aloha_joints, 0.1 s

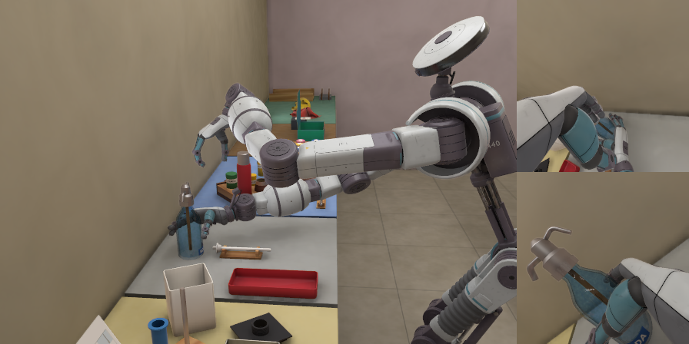R joints 79 -12 -62 39 116 -11 5, 878 429 96, -6 97 -23, 100 6 0, 119, tips 21 -14 152, 30 130 154, 6 130 154. L joints 104 33 -64 83 39 -115 92, 873 263 328, 0 0 -100, -48 -88 -1, 75, tips 22 -10 153, 30 -105 155, 6 -106 154. Torso joints 468. Base. Camera -213 1682 848, 50 -81 -31, -85 -52 -3
[1.822, 0.579, -1.121, 1.443, 0.676, -2.008, 1.601, 0.63, 0.022, -0.010, 0.153, 0.030, -0.105, 0.155, 0.006, -0.106, 0.154, 1.374, -0.201, -1.075, 0.677, 2.033, -0.196, 0.093, 1.00, 0.021, -0.014, 0.152, 0.030, 0.130, 0.154, 0.006, 0.130, 0.154, 0.468, 0.000, 0.000, 0.000]

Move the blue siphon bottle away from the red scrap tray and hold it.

[1.821, 0.579, -1.121, 1.442, 0.676, -2.007, 1.601, 0.63, 0.022, -0.010, 0.153, 0.030, -0.106, 0.155, 0.006, -0.106, 0.154, 1.377, -0.196, -1.085, 0.682, 2.042, -0.193, 0.096, 0.92, 0.021, -0.005, 0.153, 0.030, 0.121, 0.155, 0.006, 0.122, 0.154, 0.468, 0.000, 0.000, 0.000]
